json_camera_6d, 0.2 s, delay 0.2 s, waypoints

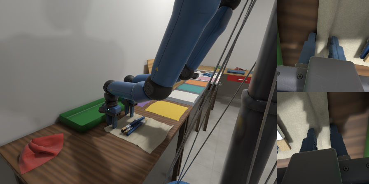R -59 146 945, -4 95 32, -84 -20 51, 28. L -148 187 813, -4 95 32, 84 20 -50, 28. Base. Camera 456, 4 -95 -32
{"right": {"position": [-0.059, 0.146, 0.945], "rotation": [-0.545, 0.248, -0.801, -0.838, -0.201, 0.507], "gripper": 0.028}, "left": {"position": [-0.148, 0.187, 0.813], "rotation": [0.535, -0.247, 0.808, 0.844, 0.201, -0.498], "gripper": 0.028}, "base": [0.000, 0.000, 0.000]}

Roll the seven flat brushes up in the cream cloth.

{"right": {"position": [-0.059, 0.150, 0.947], "rotation": [-0.540, 0.247, -0.805, -0.840, -0.214, 0.498], "gripper": 0.025}, "left": {"position": [-0.149, 0.190, 0.814], "rotation": [0.548, -0.246, 0.800, 0.836, 0.209, -0.508], "gripper": 0.021}, "base": [-0.001, 0.000, 0.000]}
